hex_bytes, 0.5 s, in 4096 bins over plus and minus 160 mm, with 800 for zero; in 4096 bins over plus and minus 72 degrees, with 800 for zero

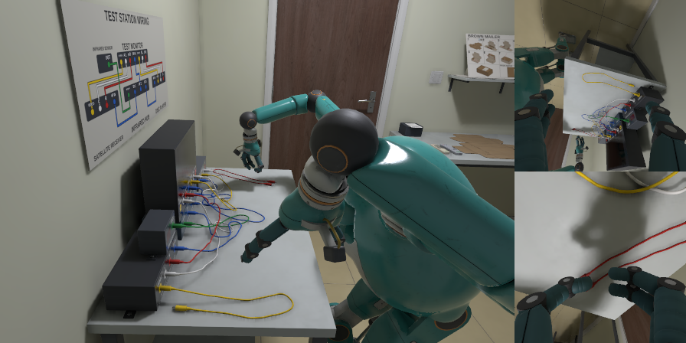R 6 540 1309, 13 98 17, -60 -6 79, 19, tips 0 -19 129, 12 18 131, -12 18 131. L 70 315 433, -12 90 41, -97 -1 -26, 126, tips 0 75 145, 12 -74 147, -12 -74 147. Base. Camera 613, 1 38 92, 100 -4 0

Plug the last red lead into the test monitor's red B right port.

5DD6098F288C79DC8DD8C800800800800800800800800800800800800800800800000800800800800800800800800800800800800
